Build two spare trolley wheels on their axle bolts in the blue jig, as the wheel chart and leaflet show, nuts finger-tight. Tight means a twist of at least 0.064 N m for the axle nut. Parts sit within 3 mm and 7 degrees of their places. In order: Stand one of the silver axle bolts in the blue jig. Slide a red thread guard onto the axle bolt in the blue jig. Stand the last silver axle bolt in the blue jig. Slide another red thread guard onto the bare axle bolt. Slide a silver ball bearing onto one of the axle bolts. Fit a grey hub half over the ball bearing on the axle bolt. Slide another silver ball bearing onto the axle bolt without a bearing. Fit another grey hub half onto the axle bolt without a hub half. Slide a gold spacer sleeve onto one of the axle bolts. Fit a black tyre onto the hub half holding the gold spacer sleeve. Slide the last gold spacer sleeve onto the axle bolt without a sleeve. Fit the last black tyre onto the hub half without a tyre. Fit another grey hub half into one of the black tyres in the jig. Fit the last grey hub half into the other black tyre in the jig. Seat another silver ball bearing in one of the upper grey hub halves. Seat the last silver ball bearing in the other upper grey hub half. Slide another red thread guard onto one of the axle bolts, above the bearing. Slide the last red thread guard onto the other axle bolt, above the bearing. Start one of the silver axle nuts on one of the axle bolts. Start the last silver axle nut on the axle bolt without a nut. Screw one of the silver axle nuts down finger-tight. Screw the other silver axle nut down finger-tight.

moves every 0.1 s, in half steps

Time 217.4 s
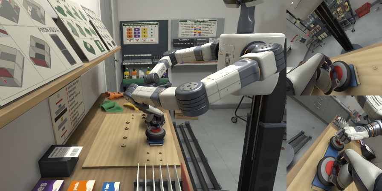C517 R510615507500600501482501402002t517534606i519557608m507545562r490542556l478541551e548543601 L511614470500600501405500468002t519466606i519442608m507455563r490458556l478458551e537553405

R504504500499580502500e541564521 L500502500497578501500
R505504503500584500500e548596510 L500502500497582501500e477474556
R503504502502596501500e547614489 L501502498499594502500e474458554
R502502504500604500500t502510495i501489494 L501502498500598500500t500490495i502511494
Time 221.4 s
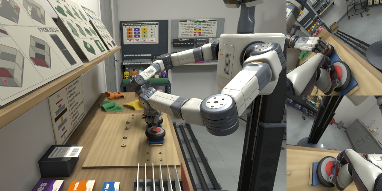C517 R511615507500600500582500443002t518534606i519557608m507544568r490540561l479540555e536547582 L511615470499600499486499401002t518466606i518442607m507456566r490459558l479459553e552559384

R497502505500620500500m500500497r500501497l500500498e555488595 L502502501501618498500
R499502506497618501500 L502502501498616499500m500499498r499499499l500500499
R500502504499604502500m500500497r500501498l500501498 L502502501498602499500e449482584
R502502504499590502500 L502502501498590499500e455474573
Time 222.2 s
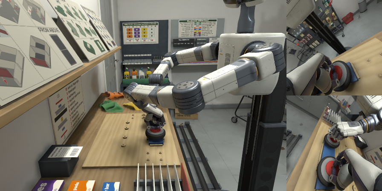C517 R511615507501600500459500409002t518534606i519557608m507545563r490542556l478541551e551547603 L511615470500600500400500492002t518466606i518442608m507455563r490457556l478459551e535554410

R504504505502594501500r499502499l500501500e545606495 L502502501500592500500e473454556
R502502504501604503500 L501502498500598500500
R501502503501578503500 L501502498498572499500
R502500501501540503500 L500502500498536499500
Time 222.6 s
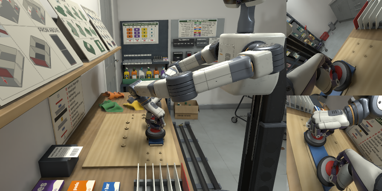C517 R511615508500600499415500448002t518534606i519557608m507545563r490543556l478542551e557564601 L511615470500600501412500548002t518466606i518442608m507455563r490457556l478459551e531547419

hold
hold
hold
hold
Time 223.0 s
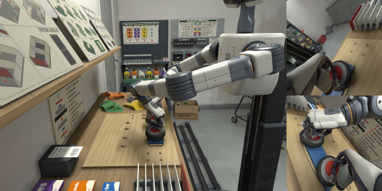C517 R511615508500600499412499452002t518534606i519557608m507545563r490543556l478542551e557564600 L511615470500600500414500551002t518466606i518442608m507455563r490457556l478459551e531547420

R503502499500502500500t501508496i501490494 L500502500500502500500t500492496i501508496
R503502499501504498500t500501500i500499500 L500502500500504500500t500499500i500501500
R503502499501498498500t500498500i500502500 L500502500500498500500t500502500i500498500
R501502498501482498500t500495501i500504500 L500502500500482500500t500505501i499496500e501500494
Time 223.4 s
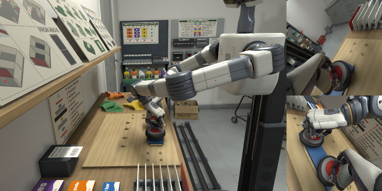C517 R511615508500600500412500453004t518533607i519558609m507545563r490543556l478542551e557565600 L511615470500600500415500552003t518467606i518441608m507455563r490457556l478459551e531547420

R498502499502446501500t500493501i500507500m500499502r500499502l500499501 L500502500500446500500t500505500i499495500
R499500497500412500500t500497500i500507499m500499506r500498504l500498504e482428526 L500500500500416500500t500503500i499496500m500500501r500500501l500500501e511512460
R498500499500402500500t500500499i499505499m500498507r501497505l501498506e464396520 L500500500500406500500i500497500m500501505r500500503l500501503
R496498500498410499500m500499507r500499506l501499504e457402502 L497498501500414500500t500499500m500502507r500501503
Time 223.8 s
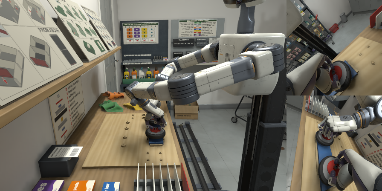C517 R512615508500600501437501423012t518528607i518565608m507544567r490542559l478540553e554553603 L511615470500600500402500518011t518471606i518437608m507455563r490458557l478459551e533549414

R496498500500418500500i499500500m499500506r500499506l501499505e461426488 L497498501502420501500m500502508r500502506l501502505
R497498498498420499500t500504499i500496499m499501503r500500503l501499503 L500500500503420499500m500500506l500500503
R498498499497420501500t500508497i501492497m500501498r500500499l501500499 L500500500503422499500r500500504l500500503
R499498497498418499500t500501500i500499500m500500501r500500501l500500501 L500500500502420501500m499500502r500500502
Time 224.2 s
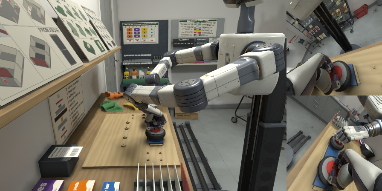C517 R511615508500600501492501400006t518532605i518563606m506543572r490540564l479539558e547544600 L511615470500600500409500459009t518470606i518435608m507456573r490459563l478460557e537551403

R502498497498406499500t500497501m500500502r500500502 L498500499500410500500r500500502l500500502e537506424
R502500497500392500500t500495502i499503502e453514431 L498500499500398500500m500500501
R502500497500382500500 L497500498502388501500r500500502l501500501
R500498496500380500500 L499500497502386501500
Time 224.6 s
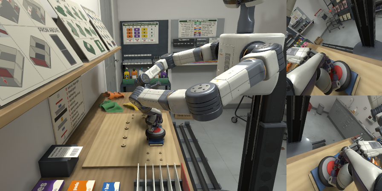C517 R511615507500600500547500412009t518530606i518564608m506543574r490540566l478539560e540547589 L511615470500600499444499417009t518470606i518435608m506457574r490459565l478460558e545552388

R502498497500386500500e451500404 L499500497502390501500e548486429
R503498499500396500500 L500500500502400501500l500501501
R502500501503400499500 L502500501502406501500e539506459
R501502503503402499500 L503500502502408501500e547548473
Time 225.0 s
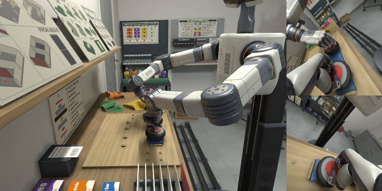C517 R512615507500600499596500474010t518529607i518564608m506543574r490540566l478539560e532547573 L510615470500600499519499402009t518470606i518435608m506456574r490459566l478461559e553550377

R502502501503402502500t500505500i501495500 L502500501502406501500t499495500i500505500e554586489
R502500501502396501500e478480433 L498500499502398501500e555606510
R502500501502390501500i501495500 L498500496499394502500t500496500i501505500
R501500503502416501500t500498500i500495500 L498498496499418502500t500503500i500505500
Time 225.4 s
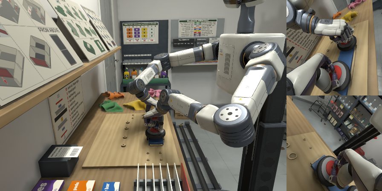C517 R512615507501600499592500540004t518533607i518560608m506543574r490540566l478539560e528544560 L511615470501600501574500433003t517467607i518440608m506456574r490459566l478461560e563567377

R501502503502452501500i500495500 L498498499499452502500t500501499i500503499r500500499
R498500503502488501500t500500499i500498499 L499500502499486502500t501494496i501507496m500500497r500500497l501500498
R497500501502508501500t500509496i501495496m500500497r500500498l501500498 L499502502498510499500t502487493i503511492
R498500499502544501500t501515493i502490493r500500497e504504517 L500502500498544499500t502487493i503512492m500500497r500500497l501499497
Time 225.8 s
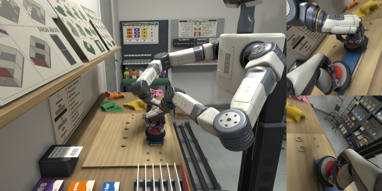C517 R512615507500600500583500556003t518532606i518557608m506543574r490540566l479539559e528544558 L511615470500600500585500448002t518466605i519442607m507456572r490460564l479461558e563571380

R498500499502580501500t502515492i503488492m500500497r500500497l501500497 L500502500498578499500t501485493i502514492m500500497r500500497
R497500501500602500500t502515493i503486492m500500497r500500497 L502500501500596500500m500500497r500500497l501500498
R497500501500604500500t502515492i503485491m500500497r500500497l501500497e519514565 L499502502502600501500m500500497r500500497l500500498
R497500501499604502500m500500497r500500497 L499502502502600501500m500500497r500500497l500500498
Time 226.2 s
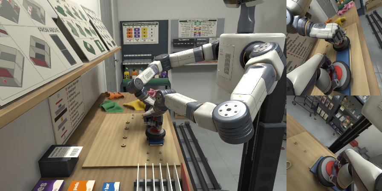C517 R512615507500600500600500502001t517534606i518557608m506543569r490540562l479539556e530547566 L511615470500600499545499411002t518466606i518442608m507456568r490460561l479460555e560562376

R497500501499604502500m500500497r500500497l500500498 L499502502500602500500
R496502502497606501500m500500497r500501497l500500498e536508587 L502502501501604498500i503515491m500500497r500499497l500499498
R496502502498610499500 L501502503501608498500
R498502503500616500500m500500497r500501498l500501498 L502502501501614498500
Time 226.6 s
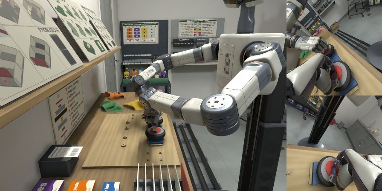C517 R511615507500600500577500437001t517534606i519557608m506544566r490541558l479539553e536548582 L511615470499600500479500402001t518466606i519442608m507456565r490459558l479459553e552559383

R498502503500620500500e555492595 L502502501500618500500m500499498r500499499l500499498
R499502506499618502500 L502502501498616499500
R500502504499606502500m500501499r499501499l500501499 L502502501498604499500e449482584
R501502506499594502500 L503502499498592499500r499499499
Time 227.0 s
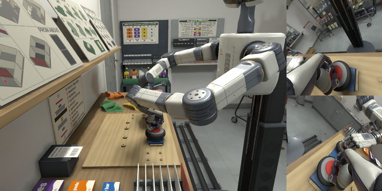C517 R511615507500600501520501402001t517534606i519557608m506544564r490541557l479540552e545545597 L511615470499600501423500436002t517466606i519443608m507455563r490458557l478458551e541558399

R502502504499584502500e527488536 L503502499498584499500
R503502502499580502500r500501499l500501499e533522530 L503502499498580499500
R504502500500580500500e540558522 L500502500498578499500e473478559
R503502502500582500500e546588509 L502502501498580499500e471458555
